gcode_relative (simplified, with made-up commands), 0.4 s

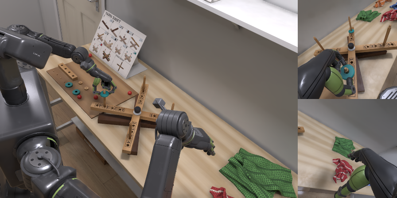R 459 -315 366, 0 0 -100, 100 0 0, 96, tips 15 -12 123, 21 106 124, 4 106 125, -13 107 122, -28 104 102. L 375 243 167, -12 -38 -92, -96 28 1, 23, tips 17 -21 106, 16 -73 108, 6 -45 63, -10 -43 56, -22 -42 51. Base. Camera 74 -659 1023, 39 63 -67, 89 -45 9

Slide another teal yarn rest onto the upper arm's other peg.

T2 G91 G1 X0.7 Y-0.1 Z-40.8 A0.0 B0.0 C0.0 S7.6
